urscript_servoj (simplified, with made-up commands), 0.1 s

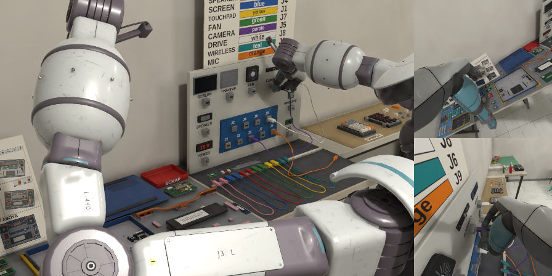R joints 125 42 -93 57 49 -78 129, 1030 -538 244, 59 1 -81, -11 -99 -8, 0, tips 23 43 133, 28 69 136, 9 56 78. L joints 130 78 -56 110 86 -98 30, 607 461 483, 0 0 -100, -100 0 0, 119, tips 21 14 152, 30 -130 154, 6 -130 154. Torso joints 380. Base. Camera -397 959 887, 72 -58 -38, -63 -78 1
right: servoj([2.1863, 0.7319, -1.6185, 1.0017, 0.8491, -1.3569, 2.2578])
right: rq_move(255)
right: set_thumb([0.023, 0.043, 0.133])
right: set_index([0.028, 0.069, 0.136])
right: set_middle([0.009, 0.056, 0.078])
left: servoj([2.2635, 1.3528, -0.9777, 1.9178, 1.5085, -1.7042, 0.5299])
left: rq_move(0)
left: set_thumb([0.021, 0.014, 0.152])
left: set_index([0.030, -0.130, 0.154])
left: set_middle([0.006, -0.130, 0.154])
set_torso([0.380])
set_base([0.000, 0.000, 0.0000])

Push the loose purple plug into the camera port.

right: servoj([2.1758, 0.7100, -1.6010, 0.9682, 0.8551, -1.3605, 2.3012])
right: set_thumb([0.028, 0.063, 0.123])
right: set_index([0.031, 0.051, 0.124])
left: servoj([2.2608, 1.3514, -0.9797, 1.9131, 1.5066, -1.7014, 0.5269])
set_base([0.000, 0.000, 0.0002])
